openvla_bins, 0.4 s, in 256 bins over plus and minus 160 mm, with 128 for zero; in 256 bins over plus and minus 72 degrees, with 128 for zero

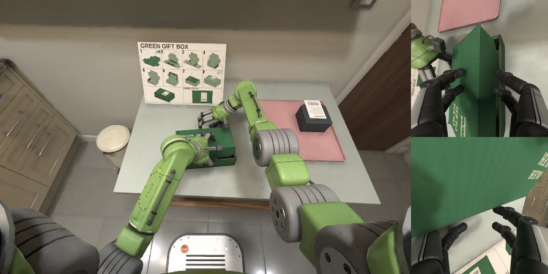R 3 -50 884, -61 47 63, -79 -26 -56, 49, tips 18 -33 147, 18 32 146, -18 32 147, -18 -33 147. L 17 48 743, 38 2 93, 8 99 -6, 53, tips 19 35 147, 18 -34 146, -18 -39 147, -18 34 147. Base. Head 0 57. Camera 770, 0 -54 -84

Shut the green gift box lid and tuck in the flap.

128 128 128 128 128 128 99 128 128 128 128 128 128 128 128 128 128 128 128 129 134 127 103 130 127 107 128 128 128 128 128 128 128 132 127 128 127 128 128 128 128 128 128
